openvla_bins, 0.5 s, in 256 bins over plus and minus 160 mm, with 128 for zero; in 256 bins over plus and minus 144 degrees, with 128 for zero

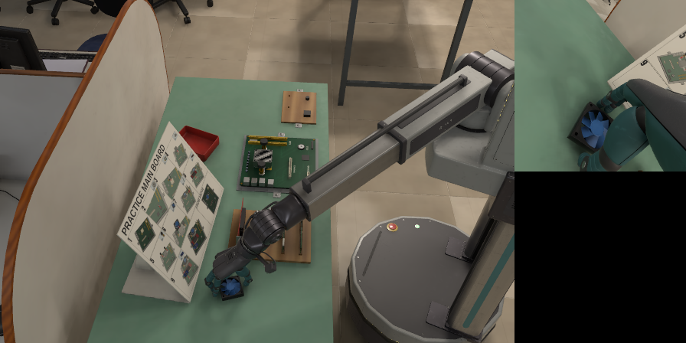R -73 311 1402, 3 70 71, -97 20 -16, 73, tips 14 4 122, 24 91 122, 6 93 123, -9 31 78, -18 33 70. Base. Camera 1228, 0 -71 -71

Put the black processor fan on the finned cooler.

128 128 128 128 128 128 168 129 132 128 128 121 128 128 123 128 128 128 128 128 128 128 128 128 128
